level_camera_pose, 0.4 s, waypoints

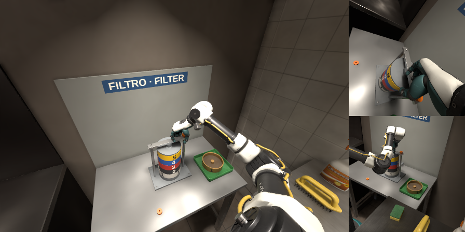R 27 483 534, 1 100 1, -98 0 20, 25, tips 14 19 124, 15 75 125, 6 44 74, -10 40 66, -21 39 59. Base. Camera 790, 0 52 85, 100 0 0
R507621384501600501402500520025t500500500i500500500m500500500r500500500l500500500 B500500500

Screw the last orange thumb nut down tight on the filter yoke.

R493641356500600500400500492025i500499500
